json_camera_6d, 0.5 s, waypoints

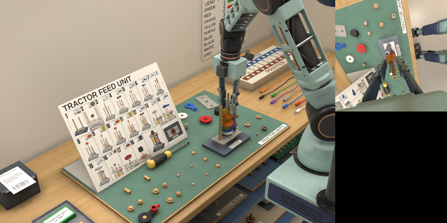R 208 -21 1525, 3 86 51, 71 34 -61, 33. Base. Camera 1748, -4 -86 -52
{"arm": {"position": [0.208, -0.021, 1.525], "rotation": [0.702, -0.379, 0.603, 0.711, 0.342, -0.614], "gripper": 0.033}, "base": [0.000, 0.000, 0.000]}

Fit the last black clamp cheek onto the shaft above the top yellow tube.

{"arm": {"position": [0.206, -0.061, 1.501], "rotation": [0.702, -0.380, 0.603, 0.712, 0.341, -0.614], "gripper": 0.036}, "base": [0.000, 0.000, 0.000]}
